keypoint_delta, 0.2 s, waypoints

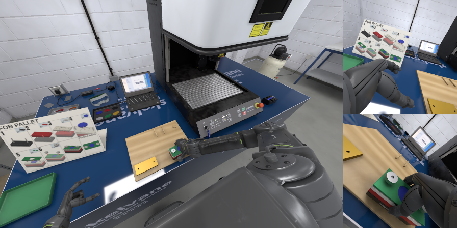R 53 679 323, 0 100 0, -49 0 87, 52, tips 13 8 105, 18 73 105, 3 73 105, -11 73 102, -23 77 91. L -334 560 100, 51 58 64, 78 0 -63, 74, tips 12 4 104, 20 -83 105, 5 -83 105, -8 -34 55, -18 -32 50. Base. Head -26 47. Camera 723, 0 73 68, 100 0 0

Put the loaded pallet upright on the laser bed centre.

R500500500492500513507500487t504545484i499473495m500484497r500493500l500496502 L500500500t500500500i500500500m500500500l500500500
